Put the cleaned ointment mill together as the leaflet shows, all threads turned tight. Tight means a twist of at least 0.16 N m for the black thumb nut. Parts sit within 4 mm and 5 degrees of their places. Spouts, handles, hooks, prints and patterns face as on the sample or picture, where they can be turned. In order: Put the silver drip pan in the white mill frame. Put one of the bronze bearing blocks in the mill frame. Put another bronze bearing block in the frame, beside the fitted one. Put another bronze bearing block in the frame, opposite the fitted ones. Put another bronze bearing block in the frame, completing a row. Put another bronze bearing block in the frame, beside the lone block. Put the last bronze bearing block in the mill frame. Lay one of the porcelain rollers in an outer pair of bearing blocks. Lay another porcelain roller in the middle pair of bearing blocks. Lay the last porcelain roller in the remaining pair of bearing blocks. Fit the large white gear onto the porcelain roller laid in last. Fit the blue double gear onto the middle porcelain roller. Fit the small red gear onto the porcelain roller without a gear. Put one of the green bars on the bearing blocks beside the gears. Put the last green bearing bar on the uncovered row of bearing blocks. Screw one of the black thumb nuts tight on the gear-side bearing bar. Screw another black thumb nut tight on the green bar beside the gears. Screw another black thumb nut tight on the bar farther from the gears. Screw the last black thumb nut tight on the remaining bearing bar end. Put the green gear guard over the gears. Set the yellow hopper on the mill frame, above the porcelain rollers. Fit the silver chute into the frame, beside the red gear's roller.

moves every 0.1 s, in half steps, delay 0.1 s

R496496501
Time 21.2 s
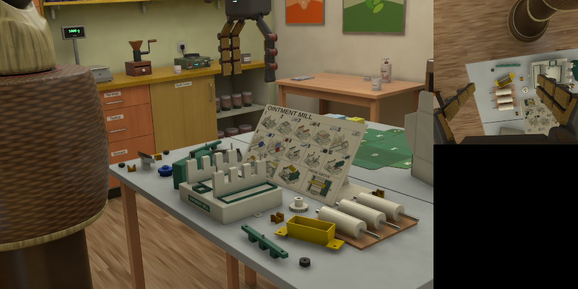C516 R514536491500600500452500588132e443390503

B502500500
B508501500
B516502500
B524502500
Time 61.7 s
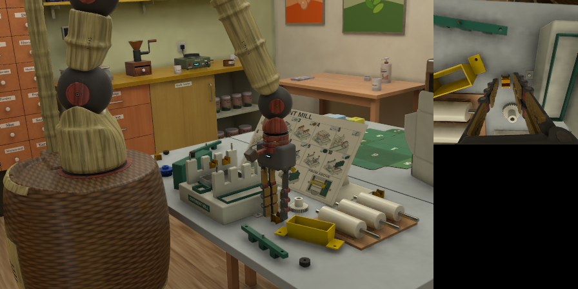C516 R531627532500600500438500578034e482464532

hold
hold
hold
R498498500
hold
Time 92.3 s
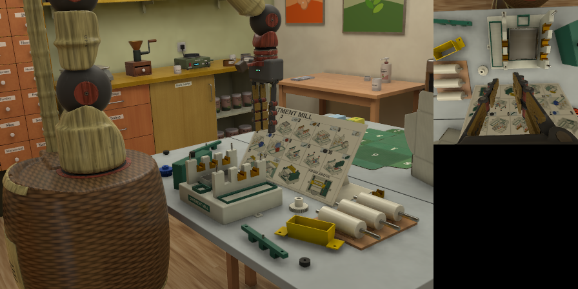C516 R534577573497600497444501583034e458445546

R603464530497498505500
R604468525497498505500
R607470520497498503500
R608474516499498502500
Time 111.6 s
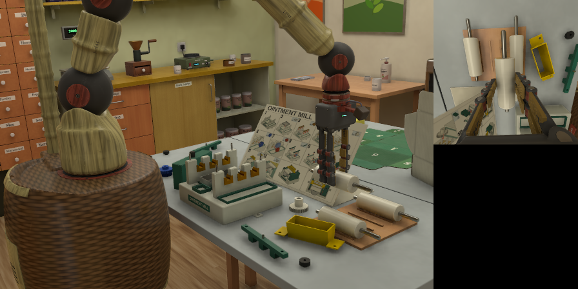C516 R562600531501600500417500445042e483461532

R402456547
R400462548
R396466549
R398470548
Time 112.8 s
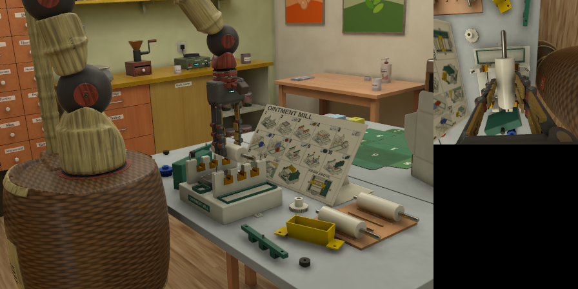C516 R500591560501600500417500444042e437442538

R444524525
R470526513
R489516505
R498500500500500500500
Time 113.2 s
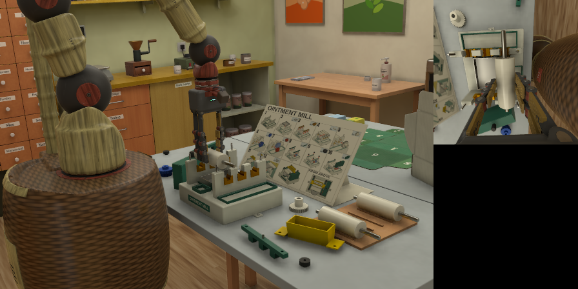C516 R490597565500600500417500444042e434443540

hold
R497492497
hold
hold
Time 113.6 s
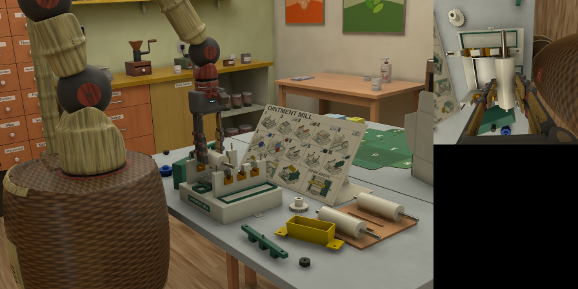C516 R490597565500600500417500444042e434443540

R501494498
hold
hold
hold
R499496496
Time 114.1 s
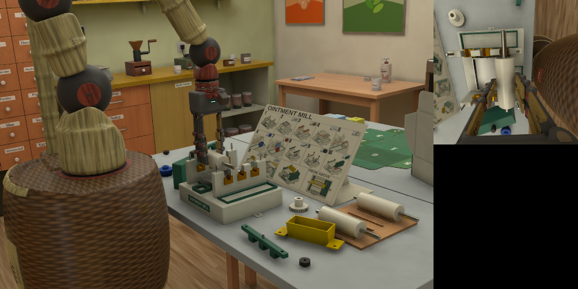C516 R490597565500600500417500444042e435443540

R499500496
R500504498
R500504498
R498504499
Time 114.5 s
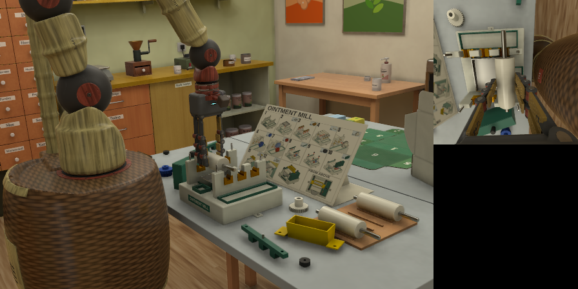C516 R490599565500600500417500444042e436444541

R498502499
R500504498
R500504498
R499504496
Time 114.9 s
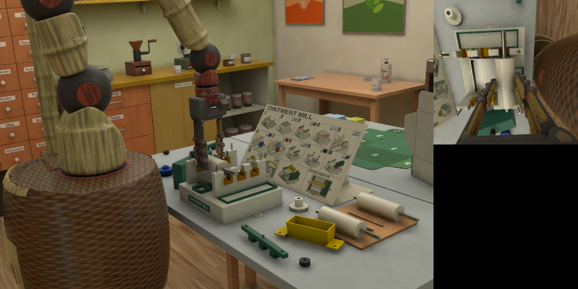C516 R490601565500600500417500444042e438444541

R499504496
R498504499
R498504499
R500504498
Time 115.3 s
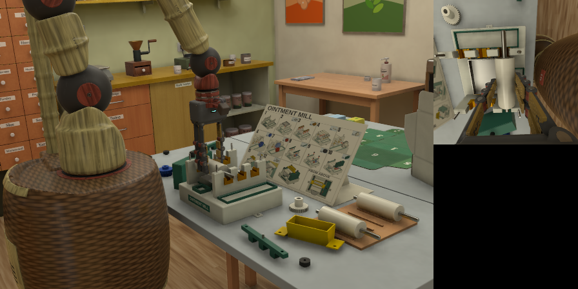C516 R490604565500600500417500444042e440445542

R500504498
R500502498
R500502498
R500502498
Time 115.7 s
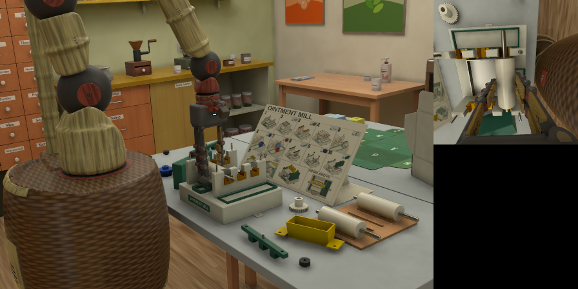C516 R490606565500600500417500444042e442446543

hold
hold
R500494498500500500500
hold
hold
hold
R500492498
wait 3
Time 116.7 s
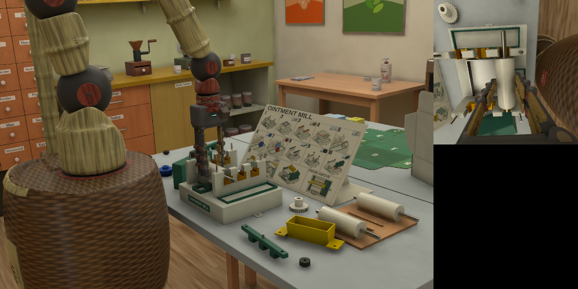C516 R490606565500600500417500444042e442446543

R500492498500500500510
R500498498500500500509
hold
hold
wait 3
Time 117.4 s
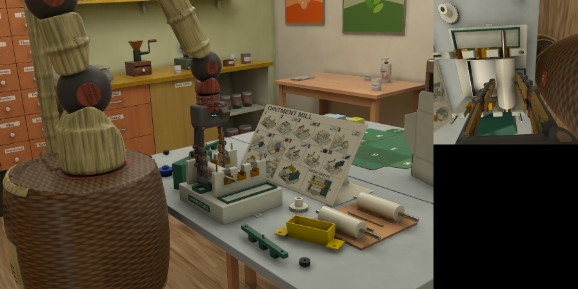C516 R490606565500600500417500444051e443446543

hold
R497476497
R501454496500500498504
R524436490
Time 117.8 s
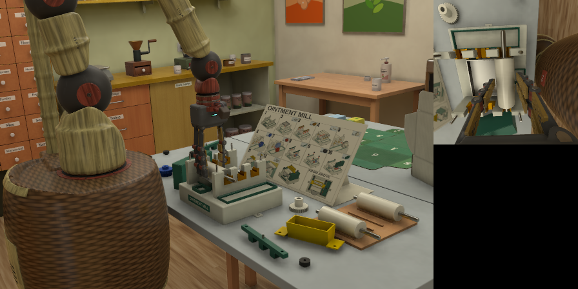C516 R490605565500600500417500444051e441446543

R551436480
R584452472500500502500
R601474466
R607488465
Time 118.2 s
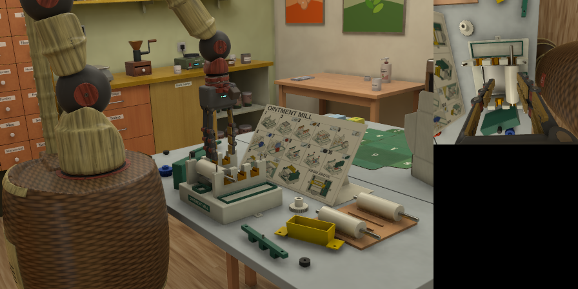C516 R500593562501600500417501444054e438443539

R606492463
R604494464
R604498464
R604502464
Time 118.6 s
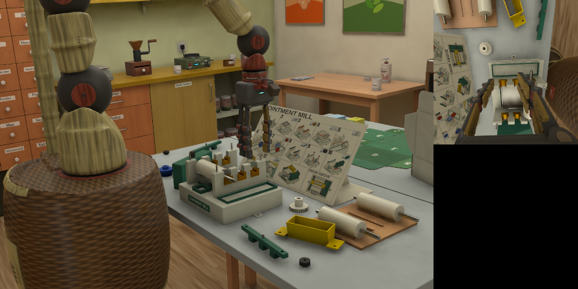C516 R526591554499600500417500444055e457447539

R604506464
R605508466
R605510466
R605512466
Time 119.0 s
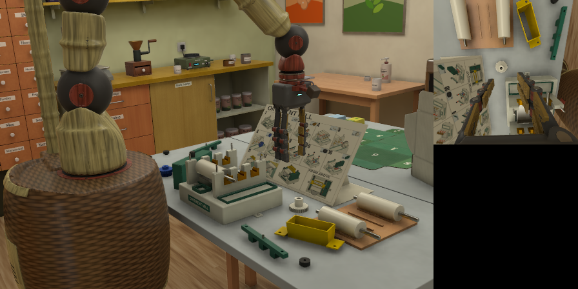C516 R549593546499600500417499444055e474455538

R603516466
R603518466
R601524466
R600530469
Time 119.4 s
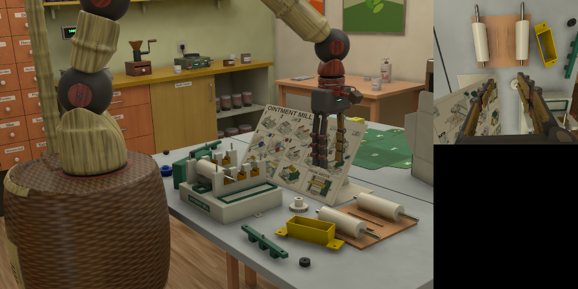C516 R569596540499600500417499444055e487463535

R596536470
R584542474
R569548478
R542546488
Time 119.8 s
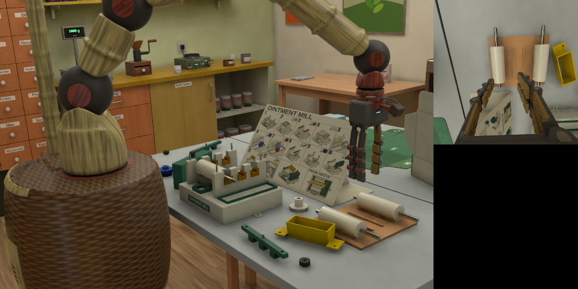C516 R590604533499600500417499444055e502477533

R519540496
R504520501
R498506500
hold
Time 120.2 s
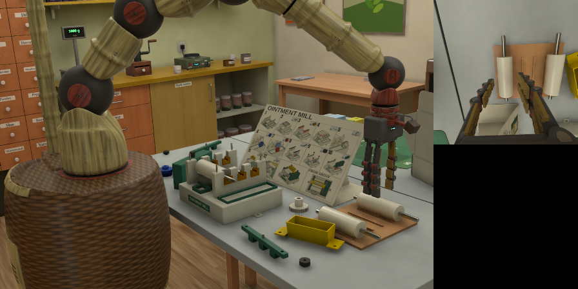C516 R596613531500600500417500444055e508485532

hold
hold
hold
R497494503
hold
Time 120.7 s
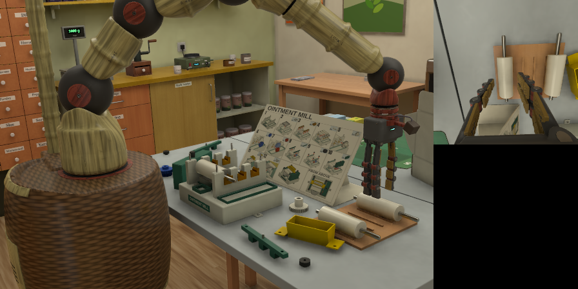C516 R596613531500600500417500444055e508485532

R497494503
hold
hold
hold
R496514501
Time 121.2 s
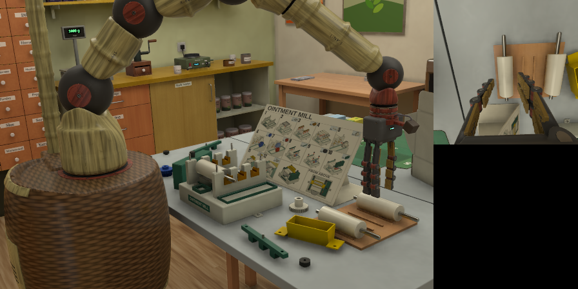C516 R596613532500600500417500444055e508485532

R497532503
R497540503
R500536500500500498476
R498528499
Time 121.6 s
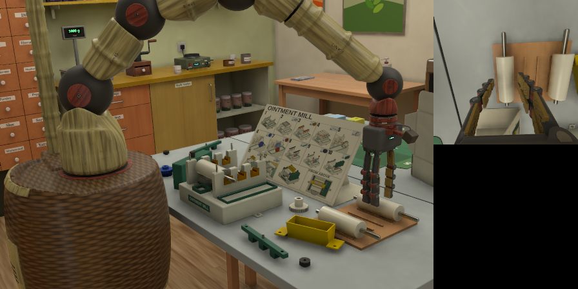C516 R596620532500600500417500444055e510488532

R496518501
R498506500
hold
hold
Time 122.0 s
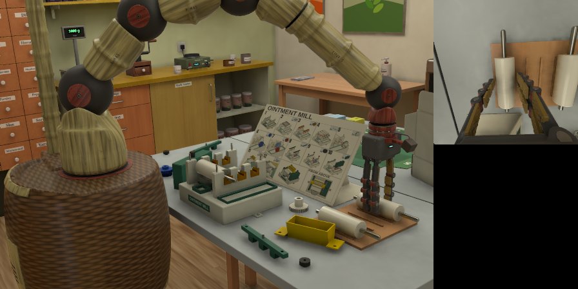C516 R596624532501600500417500444046e511491532

hold
hold
hold
R494474501499500502500
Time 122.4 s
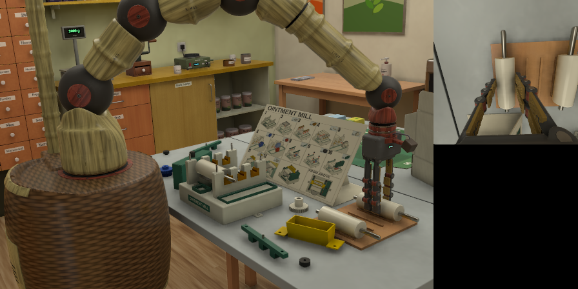C516 R596624532501600500417500444042e511491532

R484452502497500505500
R462432503496500507500
R429424502493500512500
R409432505489500515500
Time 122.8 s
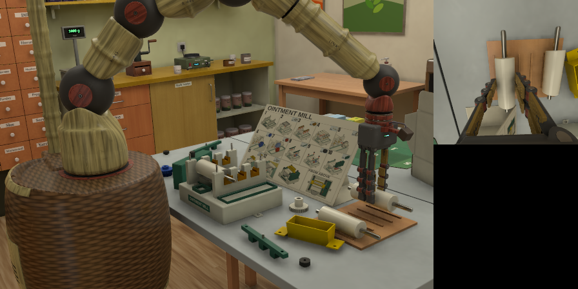C516 R590616532496600497417495444042e508486533

R405440507489500515500
R402450510490500517500
R402454512488500519500
R400458519488500519500
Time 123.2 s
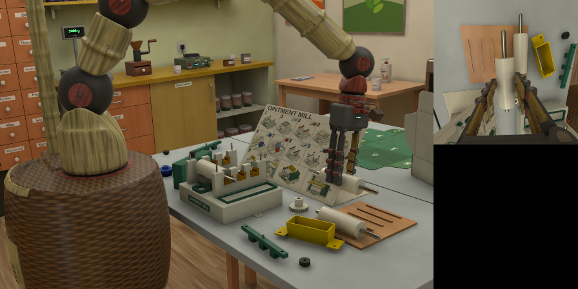C516 R567604534483598488419479446042e496471537

R401458525490500517500
R400458529490500517500
R401460535490500517500
R403466541490500519500
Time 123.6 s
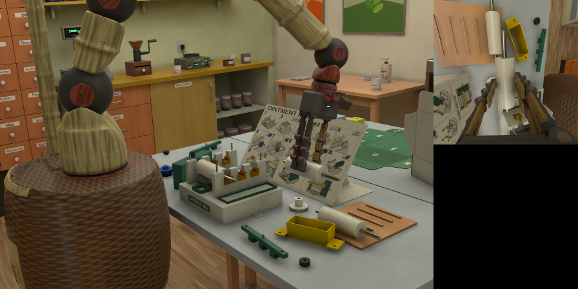C516 R546597540473594480422466448042e486463542

R406468546490502519500
R409470552490502517500
R411472558490500517500
R412478561490500519500
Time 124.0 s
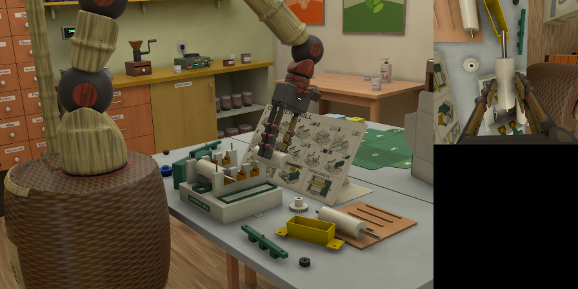C516 R529592549463589474426455451042e481459547

R414482565490500519500
R418490570490500517500
R422496571490500517500
R431510565490502517500
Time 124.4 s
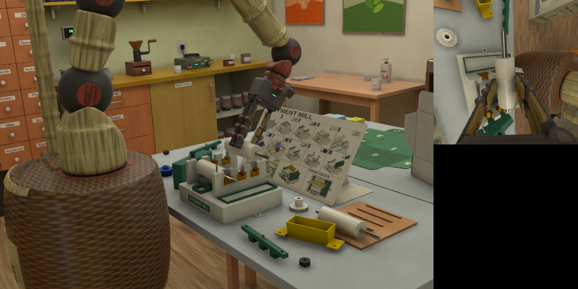C516 R511590563453582467432443455042e476458555

R445522554491502514500
R466530532494500512500
R483530514498500509500
R495518503
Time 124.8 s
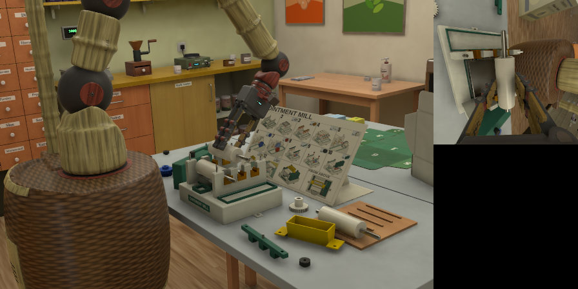C516 R502596573446575462437434459042e478463565

hold
R500494498
hold
hold
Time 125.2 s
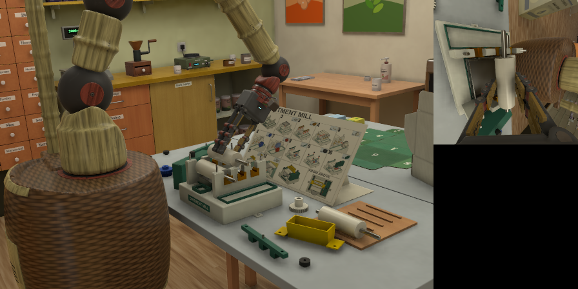C516 R501598573445575463438434459042e480465566

hold
R501494498
R501494496
hold
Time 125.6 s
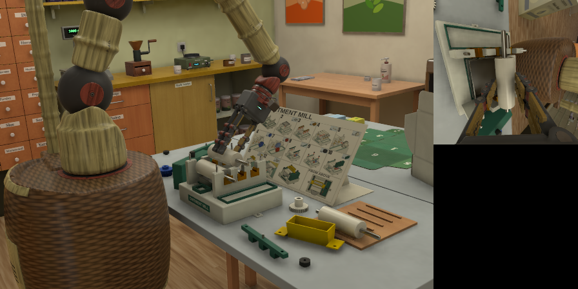C516 R501598573445575463438433459042e480466566

hold
hold
R500498498
R500502498
R501504498
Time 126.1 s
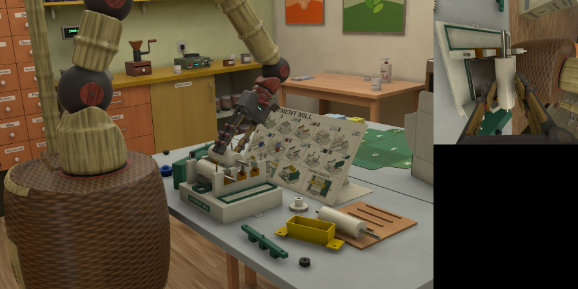C516 R501599572445575463438433459042e481466566

R501504498
R500504498
R498506499
R500506500
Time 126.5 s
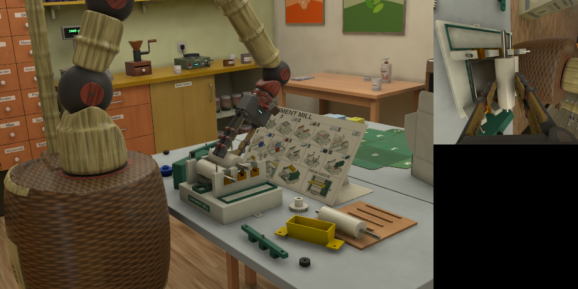C516 R502602572445575463438433459042e482467567

R500506500
R500504498
R499504496
R500504498
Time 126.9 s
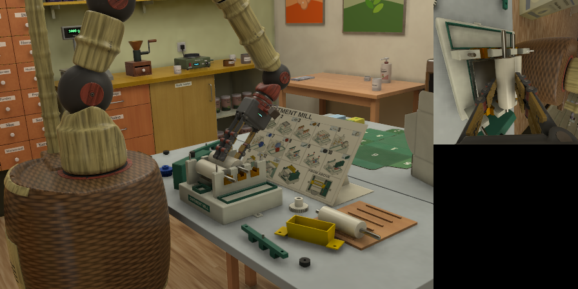C516 R502604572445575463438433459042e483469567

R500506498
R500506498
R500504498
R502504500
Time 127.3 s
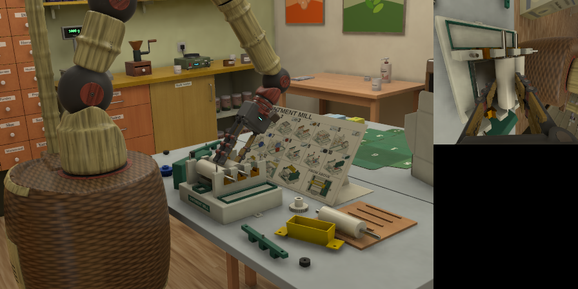C516 R501606572445575462438433459042e484470568

R502504500
R500502498
R500500498500502502500
hold
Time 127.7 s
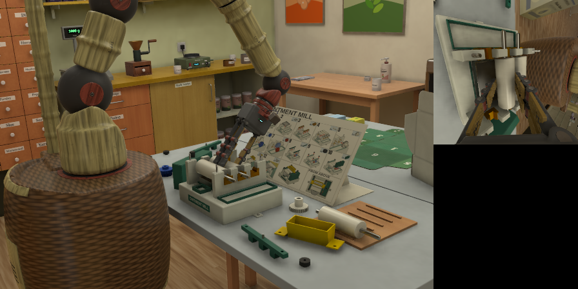C516 R502607572444574462438433459042e485472568

hold
R500494498500500500500
hold
hold
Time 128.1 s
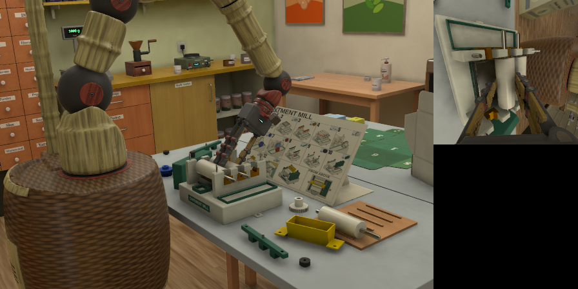C516 R502607572444574462438433459042e485472569

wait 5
R500494498500500500510
R500496498500500500507
hold
hold
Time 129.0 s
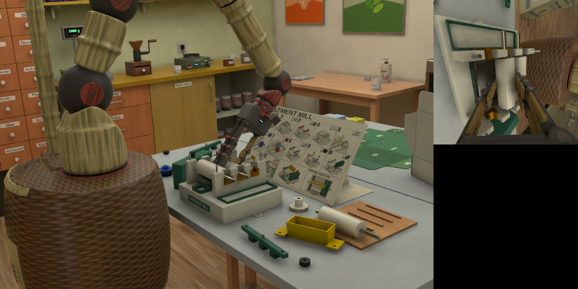C516 R502607572444574462438433459042e485471568

hold
hold
hold
hold
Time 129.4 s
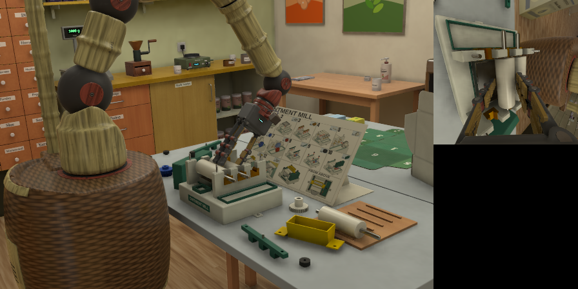C516 R502607572444574462438433459049e485472568

R512484507502500500500
R524468517501502498506
R531458519496510493500
R530458516489518486500
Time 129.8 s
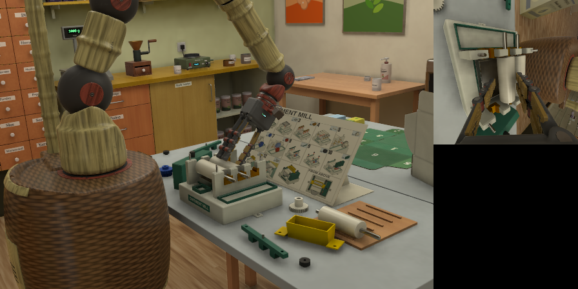C516 R505603575445575463437434460049e485471568

R531460511486524483500
R530464505485528481500
R533466499485530481500
R534468494485530479500
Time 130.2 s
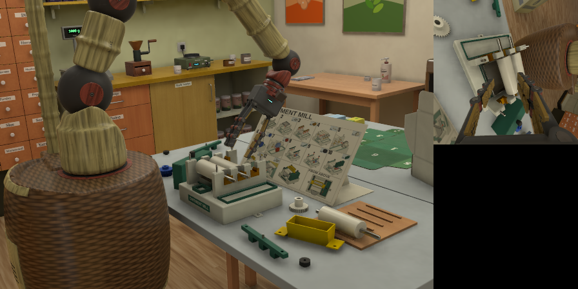C516 R512596577448578465423440480055e483467567

R535472490487530480500
R534476486487530480500
R534478480487530480500
R536480477487530480500
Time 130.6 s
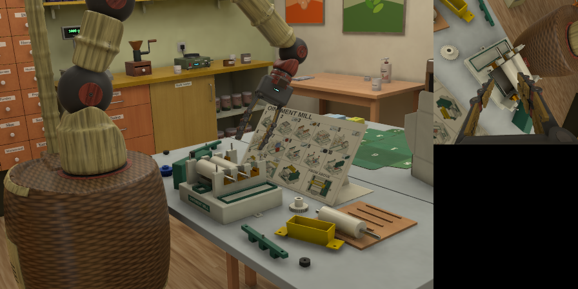C516 R521590575453583469412453508055e481463562

R535484473488532482500
R533486472488532482500
R532490468488532482500
R532490468488532482500
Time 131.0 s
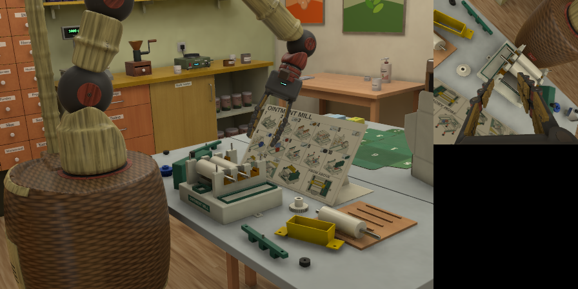C516 R528587570457586472411465530055e482462559

R529494467490532482500
R529494467490532482500
R527496465490532482500
R527498465490532482500
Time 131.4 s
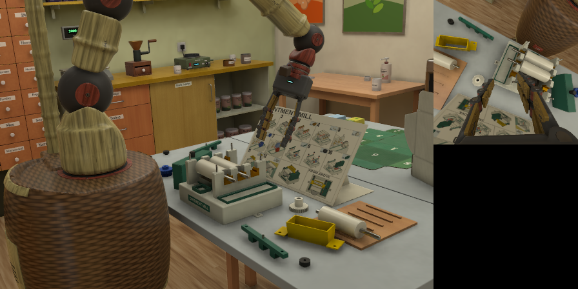C516 R535587562462589475419482556055e482461553

R527500465490534484500
R527500465492534483500
R526502463492534483500
R524502464492534483500
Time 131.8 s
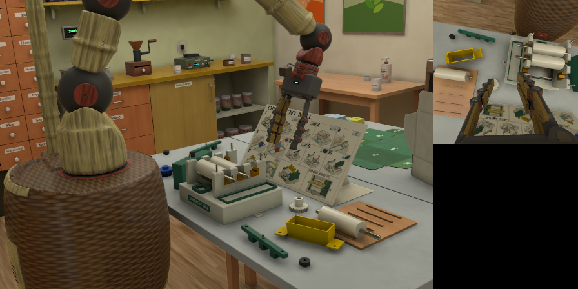C516 R541587556467592478433493574055e482460550

R522502464493534485500
R522504464494534485500
R522506462494534485500
R522506462494534485500
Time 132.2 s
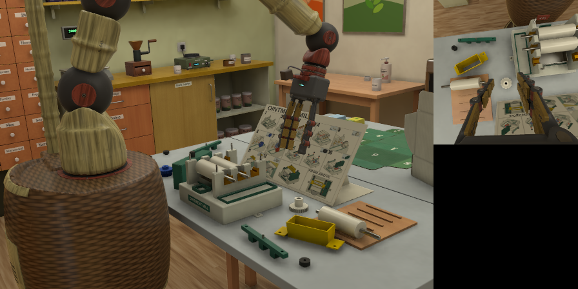C516 R547589547473594482457505590055e483460544

R522506464494536485500
R521508464495536487500
R521508464495536487500
R520510463495536487500
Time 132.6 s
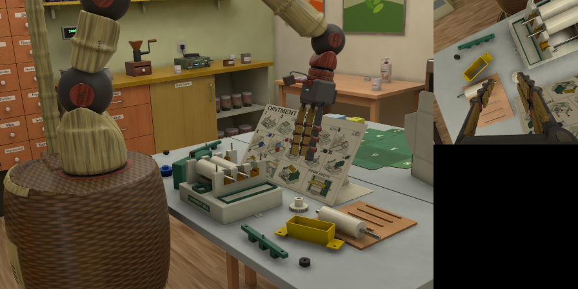C516 R552591539478596485483511598055e484461540

R521510464497536486500
R519510465497536486500
R519512465497536488500
R519514465499536488500
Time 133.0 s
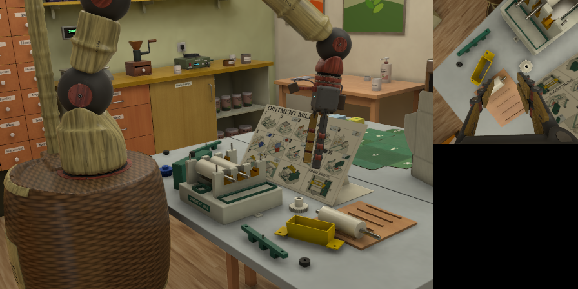C516 R557595531483598489512513598055e485462535

R519514465499536488500
R517514465499536488500
R517518465499536488500
R515520468500536490500
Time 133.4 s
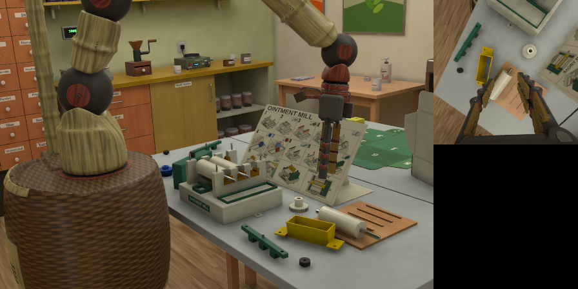C516 R560598525488599492536512593055e486463532

R515520468500538490500
R516520470502538489500
R512524471502536489500
R511528475502536491500
